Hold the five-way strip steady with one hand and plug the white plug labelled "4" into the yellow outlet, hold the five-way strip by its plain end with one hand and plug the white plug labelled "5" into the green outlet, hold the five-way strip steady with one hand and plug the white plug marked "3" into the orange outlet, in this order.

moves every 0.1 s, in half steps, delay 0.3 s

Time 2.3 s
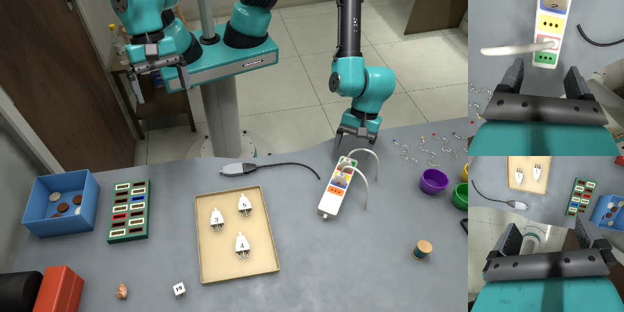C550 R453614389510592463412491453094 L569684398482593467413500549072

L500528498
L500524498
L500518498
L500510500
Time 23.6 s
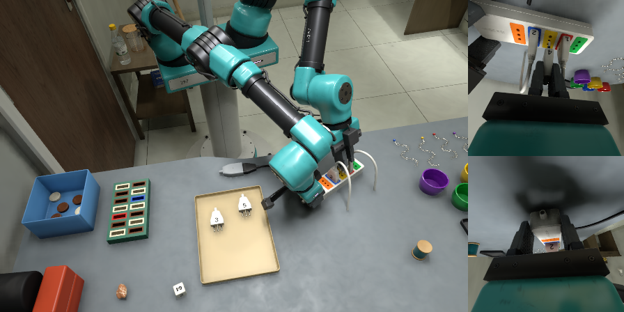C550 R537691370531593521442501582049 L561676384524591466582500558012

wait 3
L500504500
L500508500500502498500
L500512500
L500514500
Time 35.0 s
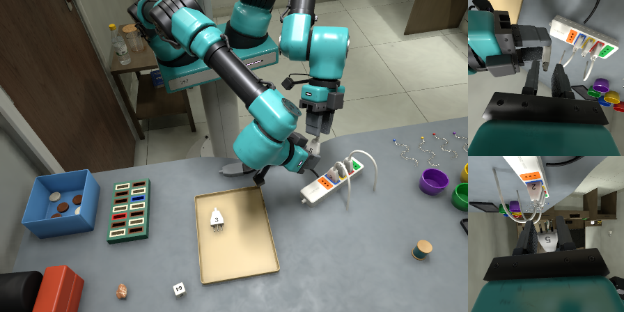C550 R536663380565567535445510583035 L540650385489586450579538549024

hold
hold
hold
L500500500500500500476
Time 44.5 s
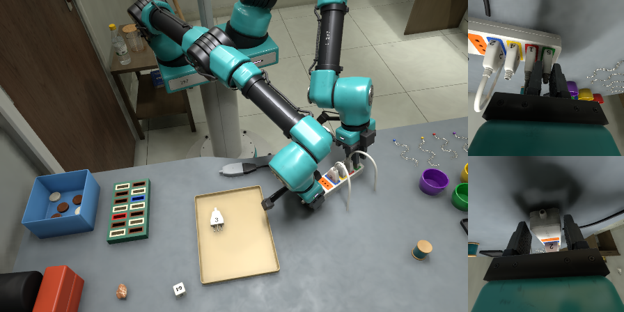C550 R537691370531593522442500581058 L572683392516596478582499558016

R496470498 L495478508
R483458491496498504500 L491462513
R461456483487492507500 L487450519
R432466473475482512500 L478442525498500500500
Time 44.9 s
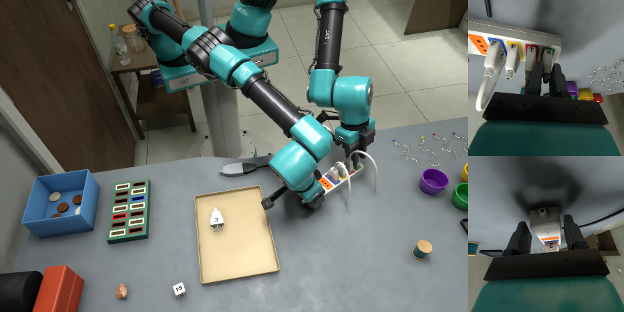C550 R537689370531593522442500581058 L571682393516596478582499558016

R402478461465472520500 L472432526496498500500
R381486456458462523500 L461428519490494499500
R375494457456452525500 L450430504480490501500
R376500461458444525500 L436432492472488502500
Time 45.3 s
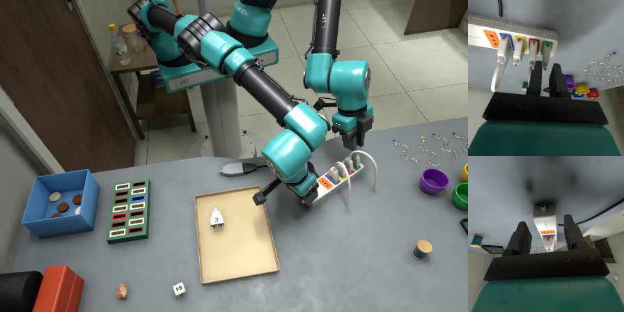C550 R526681365522597511434506575058 L567670397517596477582500558016

R378506465462438523500 L429434483466488506500
R382510470466434522500 L419436480465490514500
R393518477471432520500 L413442484467494520500
R411520484477438516500 L419450488470496522500
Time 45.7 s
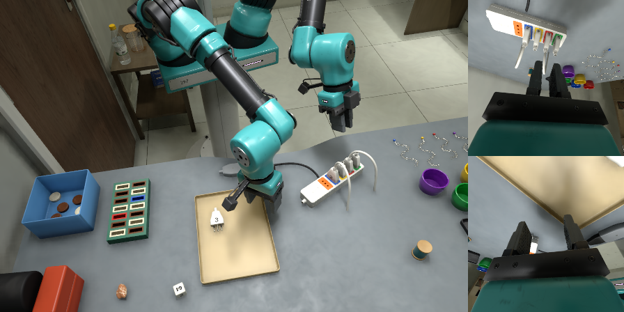C550 R499680356505599485410511542058 L555655398518591463577510563016

R436516492485452511500 L436464492479500519500
R462510495492472505500 L460480495489500513500
R486504497496490502500
R498502500
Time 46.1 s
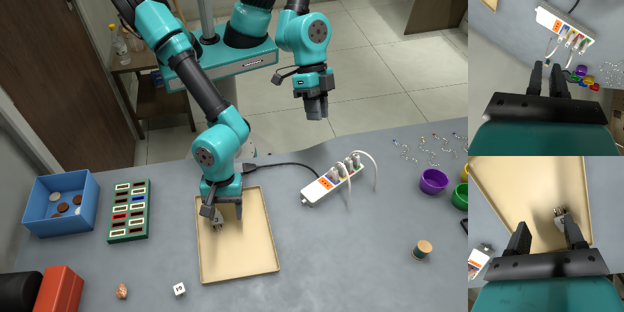C550 R480683351503595469400503499058 L539644395511583445571532562016

R500500500500500500500
L500500500
hold
hold
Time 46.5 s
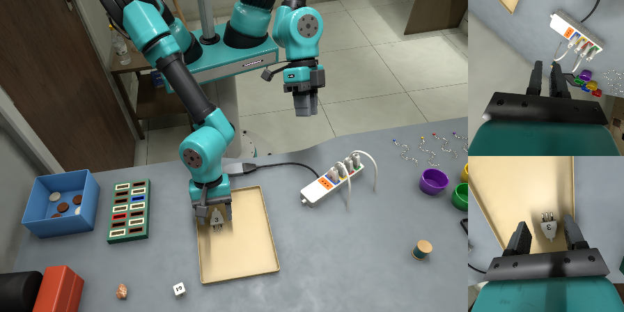C550 R475684351505594466401500486058 L534641394506580441569539560016

L500500500
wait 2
R500510498500500500497
R500522494
R501534492
R500536494
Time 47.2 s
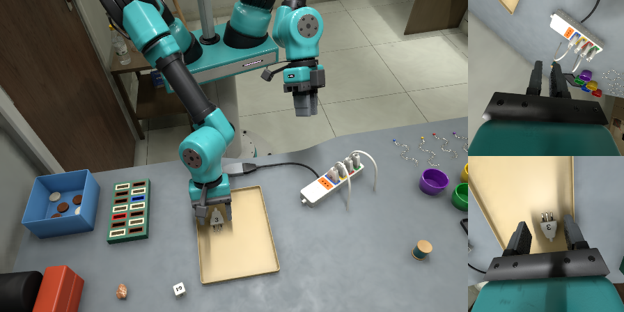C550 R475685350505594466401500486055 L534641394506580441569539560016

R500532496
R500524498
R500516500
R500510500
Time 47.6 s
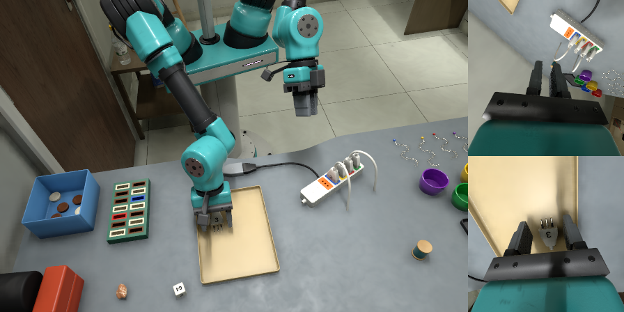C550 R475692349505594466401500486055 L534641394506580441569539560016

hold
hold
hold
R500500500500500500460
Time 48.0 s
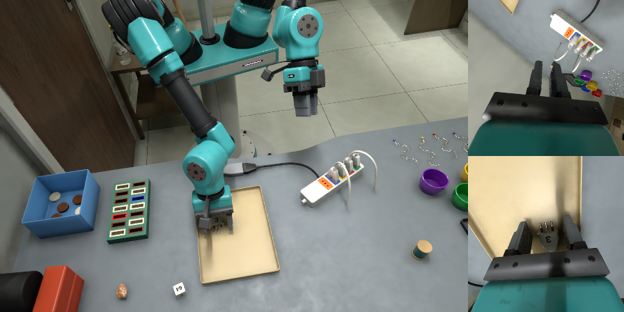C550 R475695349505594466401500486055 L534641394506580441569539560016

R500500500500500500460
R500500500500500500460
R500500500500500500460
R500500500500500500463
hold
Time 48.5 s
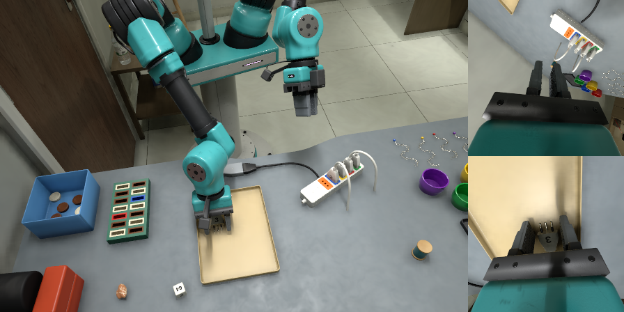C550 R475695349505594466401500486037 L534641394506580441569539560016

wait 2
R500488500 L498498498498500500508
R500474502 L494496498498500502500
R508458507506512496500 L490496499498500504500
R517452513512526495500 L486496499498500504500
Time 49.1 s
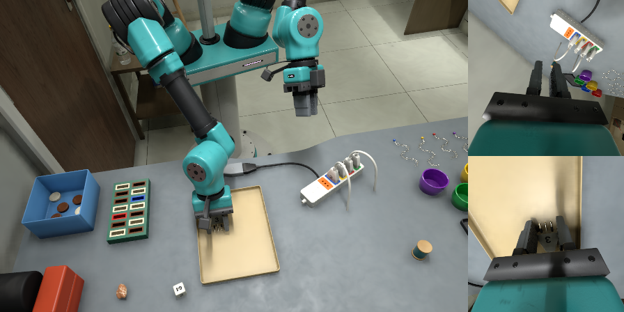C550 R475695349505594466401500486035 L534641394506580441569539560016

R534452526523546492500 L484496499498502504500
R547460539533560486500 L484498499498502504500
R563464548541566483500 L486500499498500504500
R574464555548568479500 L488502499498500504500
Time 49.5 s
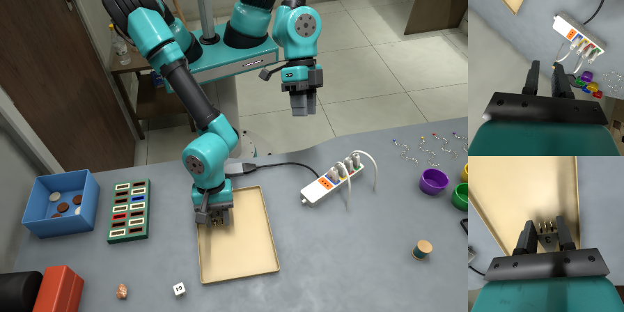C550 R478686351503596471400504500035 L532640394504579439568542559024

R584460562552564478500 L488502497
R590456564556556474500 L490504497498500502500
R598454567564548470500 L490504499498500504500
R600448567566540467500 L490508497
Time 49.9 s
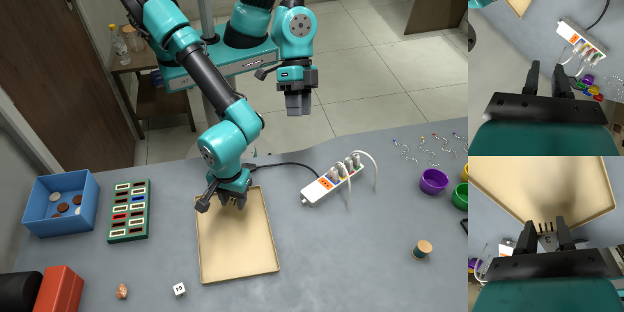C550 R489679361508600495411509544035 L529640394502578438568545558024

R590452560560530468500 L493514491500502502500
R575456549550522471500 L495520486
R546474529531512482500 L499522484500500502500
R519488513515504491500 L499520484
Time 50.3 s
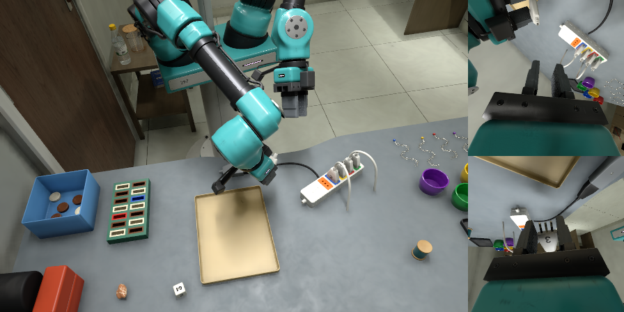C550 R512667377536587535436496576035 L527642393500578437567547558024

R506498504 L501512490
hold
hold
hold
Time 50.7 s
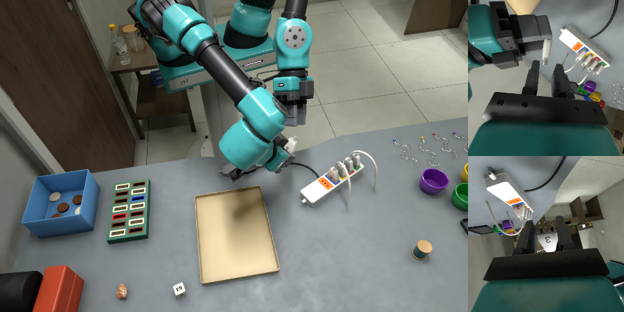C550 R520662383548574547440488579035 L526646390499578437567547558024

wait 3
L498504498
L498510496500500498500
L499518490500498498500
L497524484
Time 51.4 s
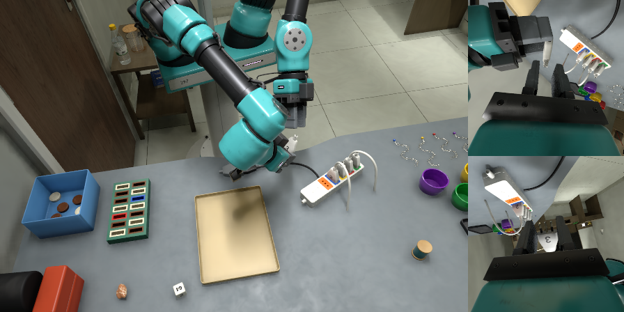C550 R521662383548574547440488579035 L526646390499578437567547557024

L497530480
L500530478
L501522480
L501514488
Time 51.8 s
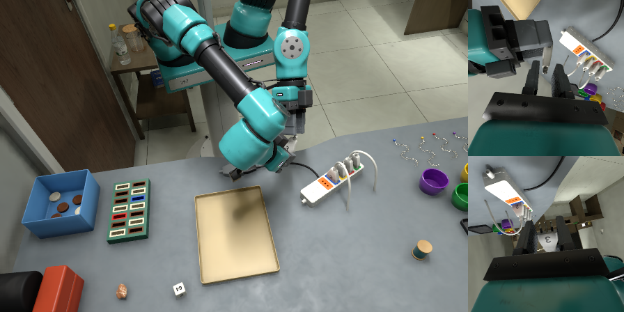C550 R520662383548574547440488579035 L526651386500578437567547558024

L500506494
hold
hold
L500500500500500500476
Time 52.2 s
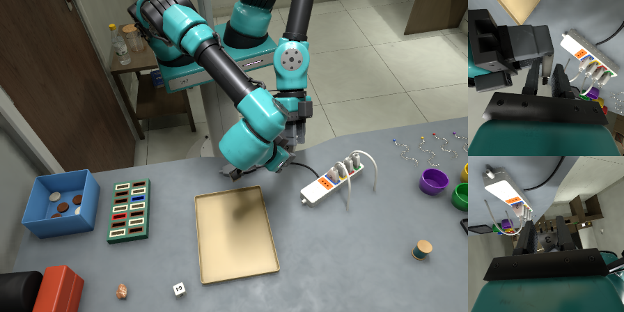C550 R520662383548574547440488579035 L526655383500578437567547558024

hold
hold
hold
hold
hold
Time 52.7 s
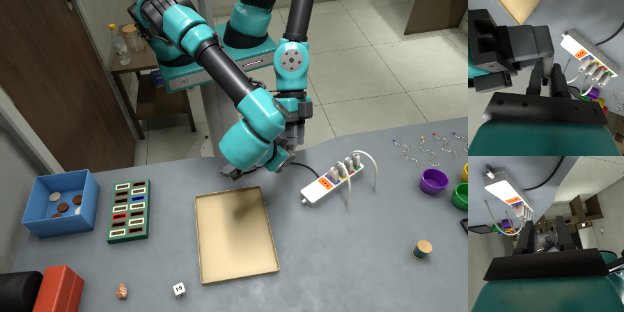C550 R521662383548574547440488579035 L526655383500578437567547558013

R500500500500500500533
hold
hold
hold
